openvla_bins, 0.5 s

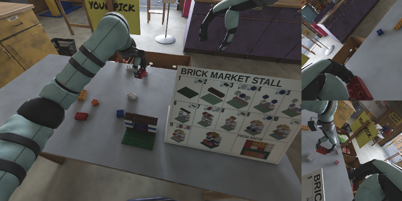R 166 -157 329, -1 64 77, -49 -67 56, 52, tips 13 7 104, 18 71 105, 3 71 105. L -43 -122 511, 3 70 71, -38 66 -64, 42, tips 12 -12 105, 17 -66 105, 3 -66 105. Base. Camera 1271, 2 -64 -77

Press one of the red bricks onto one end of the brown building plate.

128 128 129 128 128 128 164 128 128 128 128 128 128 128 128 128 115 152 110 123 123 117 85 128 128 128 128 128 128 128 128 128 128 128 128
